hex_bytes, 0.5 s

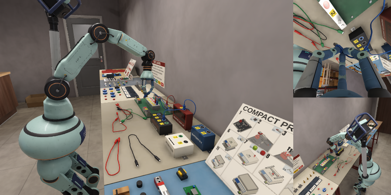R -6 313 1006, -6 95 -30, 62 -20 -75, 8, tips 0 -15 147, 9 6 146, -9 6 146. Base. Camera 499, 0 33 94, 100 1 0

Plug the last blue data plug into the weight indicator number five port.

992B237D652A8C3AE2FFF800800800800800800800800800800800800
